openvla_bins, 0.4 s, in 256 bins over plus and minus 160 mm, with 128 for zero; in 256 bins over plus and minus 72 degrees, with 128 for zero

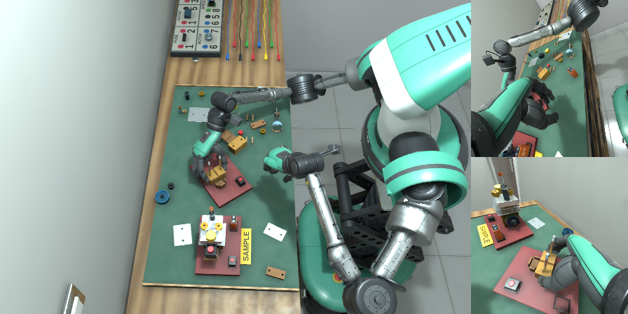R -66 48 1299, 26 82 50, -84 45 -31, 51, tips 15 13 124, 24 78 125, 6 79 125, -10 43 56, -22 42 51. L 135 48 1220, 0 57 82, 48 72 -50, 27, tips 15 -26 125, 23 -68 126, 6 -67 125, -10 -40 66, -21 -39 59. Base. Camera 1157, 0 -57 -82

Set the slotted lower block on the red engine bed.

128 128 129 128 128 128 152 127 112 130 129 136 129 128 136 129 128 128 128 128 128 128 128 128 128 128 128 128 71 128 128 128 128 128 128 128 128 128 128 128 128 128 128 128 128 128 128
